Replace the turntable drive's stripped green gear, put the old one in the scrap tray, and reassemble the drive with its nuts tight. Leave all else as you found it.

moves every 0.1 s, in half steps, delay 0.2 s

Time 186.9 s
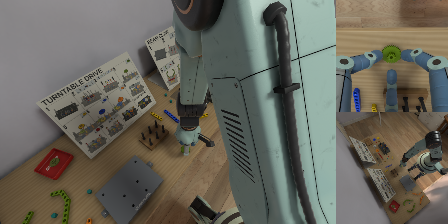C549 R511646330500600500406500466034t500475646i522513647m478512647e514503299

R499530502
R500524500
R500516500
R500508500502500500500
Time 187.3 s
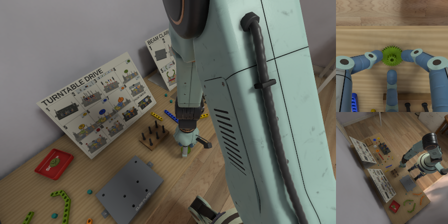C549 R510652331500600499406500466034t500475646i522513647m478512647e512507304

hold
hold
hold
Rt500504500i495497500m505497500
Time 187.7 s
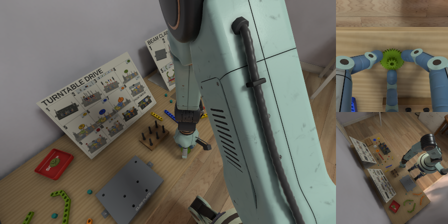C549 R510653331500600500406500466034t500475646i522513647m478512647e512508304

hold
Rt500502501i500500499m502499500
Rt500504498i493496496m507497496
Ri492495496m508496496
Rt500506497i491495497m508495496
Rm507496498
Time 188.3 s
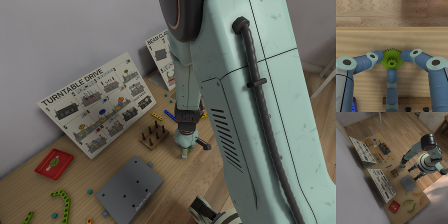C549 R510653331500600500406500466028t500478646i519511646m482511646e512507304

R500500500t500504499i491496497m509496497
Rt500505498i490495496m510495496
R500500500t500506498i489495495m511495495
Rt500507497i488494494m512494494
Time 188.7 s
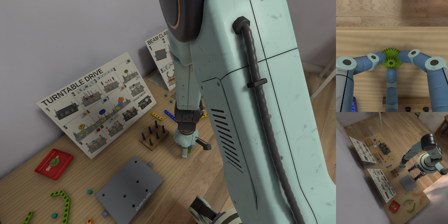C549 R510653331500600500406500466025t500480645i518509646m482510646e512507304

Rt500508497i487494494m513493494
Rt500509496i486493493m514493493
Rt500510496i485493493m515492492
Rt500511496i484492492m516491492
R500496500
R500490500
R500480500
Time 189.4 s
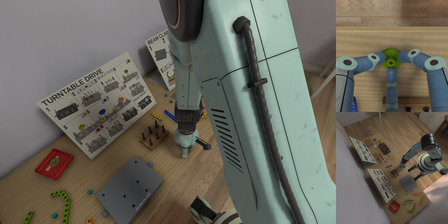C549 R510653331500600500406500466024t500480646i519509646m483510646e512507304

R500468500
R500450500500492500500
R498430499500478500500
R491412496500468500500
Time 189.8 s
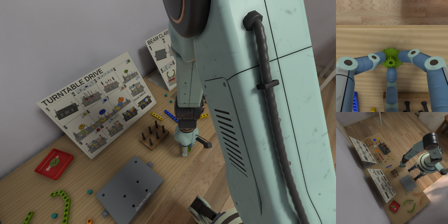C549 R510647331500600500406500465024t500480646i519509646m483509646e514502298

R478400493498460500500
R460408487498458500500
R446430482500462500500
R440454484500468498500
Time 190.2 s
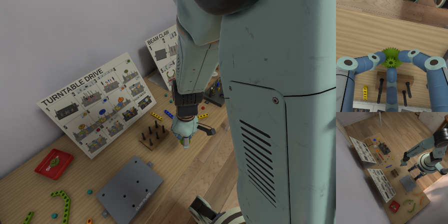C549 R507627330500600500418500443024t500480646i519509646m483509646e518492280

R445476485498476500500
R456490488498482500500
R471496491498488500500
R484498496
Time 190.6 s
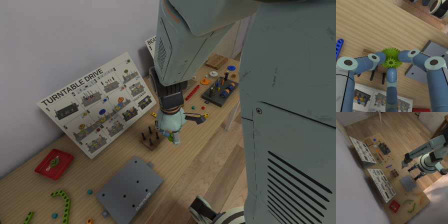C549 R495619326500600500433500426024t500480646i519509646m483509646e517490274

R493500498500498502500
hold
R500500500
hold
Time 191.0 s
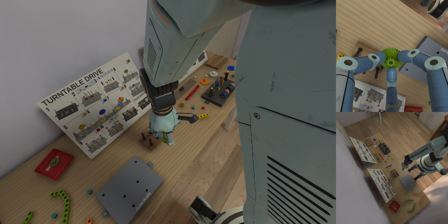C549 R492618325500600500436500423024t500480646i519509646m483509646e517490274

hold
B500498500
B500494500
B500491500
B500489501
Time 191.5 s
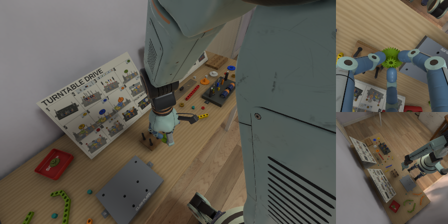C549 R493618326500600500436500423024t500480646i519509646m483509646e518490275

B500487501
B499484501
B499481500
B500479500
